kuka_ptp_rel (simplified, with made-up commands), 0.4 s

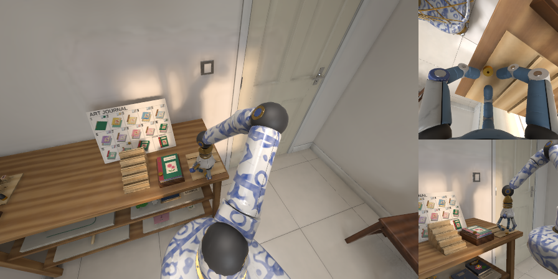R joints -108 -51 -130 116 -62 43 40, 406 -221 850, 0 -1 -100, 92 -39 1, 32, tips 0 -24 133, 21 12 132, -21 12 133. Torso joints 573. Base. Camera 2 98 1601, 55 -46 -70, -65 -76 0

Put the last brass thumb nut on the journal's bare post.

PTP_REL {A1 0.23, A2 -3.76, A3 0.29, A4 -0.55, A5 -4.89, A6 0.63, A7 3.69}
GRIP(32.8)
SET_torso({t1 1.7})
